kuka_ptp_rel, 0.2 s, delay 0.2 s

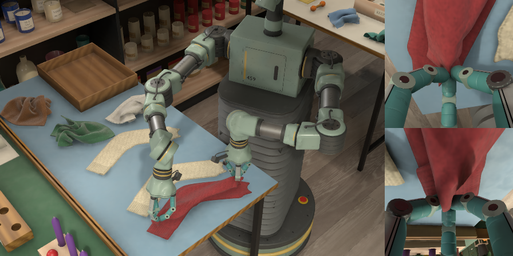R joints 86 13 -89 52 -128 84 144, 723 -110 48, 34 5 -94, 57 78 25, 2, tips 0 -11 145, 7 4 143, -8 4 143. L joints 89 21 -93 108 -126 106 -43, 442 45 47, 1 0 -100, -12 -99 -1, 0, tips 0 11 144, 6 -4 143, -5 -2 142. Torso joints 282. Base. Camera 1600 472 1315, -68 -35 -65, -44 90 -2

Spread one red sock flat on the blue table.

R: PTP_REL {A1 0.02, A2 -0.30, A3 -0.36, A4 0.05, A5 0.01, A6 -1.25, A7 -3.31}
R: GRIP(0.0)
L: PTP_REL {A1 0.33, A2 0.61, A3 -0.66, A4 0.76, A5 0.48, A6 -0.84, A7 -3.42}
